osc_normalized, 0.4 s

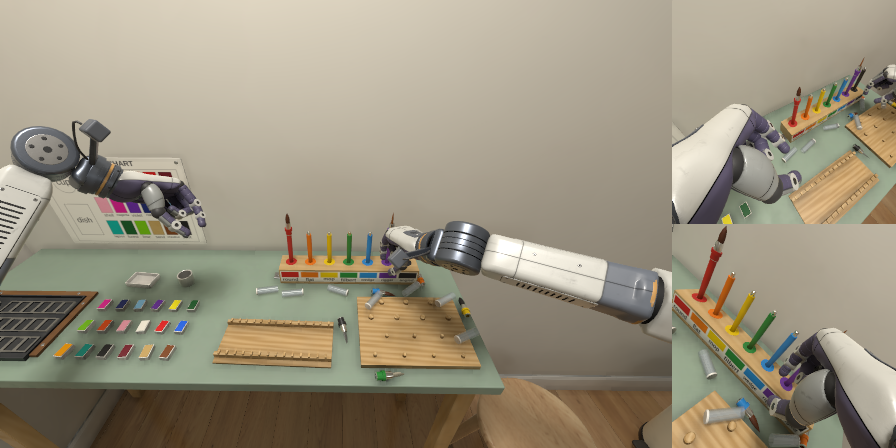R 641 -113 124, 26 19 -95, 89 33 31, 15, tips 15 26 124, 15 68 125, 7 44 74, -10 41 66, -22 40 59. L 585 279 262, -26 -56 -78, -95 31 9, 13, tips 15 -27 124, 15 -66 126, 6 -43 74, -10 -40 66, -21 -39 60. Base. Camera 139 1 558, 84 1 -55, 1 -100 0

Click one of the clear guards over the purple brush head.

[-0.078, 0.089, -0.125, -0.373, -0.067, 0.242, 0.70, 0.000, 0.000, 0.000, 0.000, 0.000, 0.000, 0.000, 0.000, 0.000, 0.000, 0.000, 0.000, 0.000, 0.000, 0.000, 0.000, 0.000, 0.000, 0.000, 0.000, 0.000, 0.73, 0.000, 0.000, 0.000, 0.000, 0.000, 0.000, 0.000, 0.000, 0.000, 0.000, 0.000, 0.000, 0.000, 0.000, 0.000, 0.000, 0.000, 0.000]
